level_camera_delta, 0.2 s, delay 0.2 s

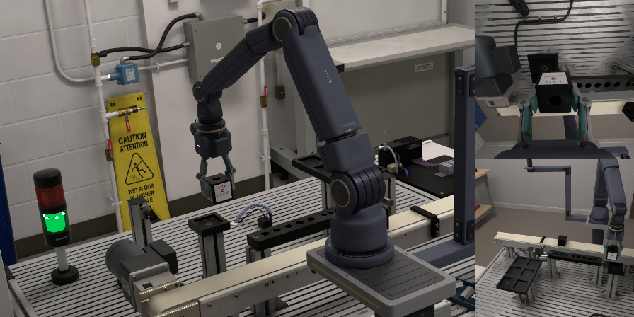R -101 654 1631, 1 100 0, 88 0 48, 50. Camera 1687, -3 34 94, 100 8 0

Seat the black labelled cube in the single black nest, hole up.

R470525498500500501490
